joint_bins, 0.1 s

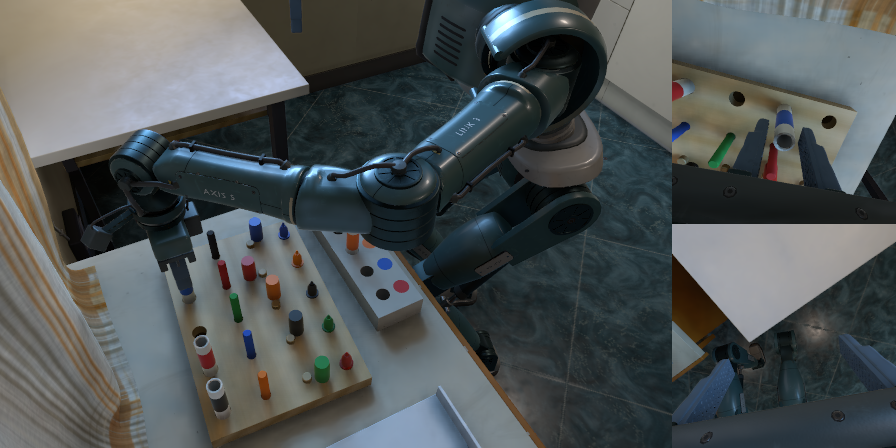R joints 109 51 -90 119 -73 97 -111, 372 -187 222, 0 0 -100, 0 -100 0, 110. L joints 88 47 -91 69 90 -88 43, 560 347 94, 0 0 -100, 36 -93 0, 32. Torso joints 246. Base. Camera 375 849 727, -6 -67 -74, -100 7 1

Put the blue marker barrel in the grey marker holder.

128 128 128 128 128 128 128 255 127 128 128 128 128 129 128 75 128 128 128 128
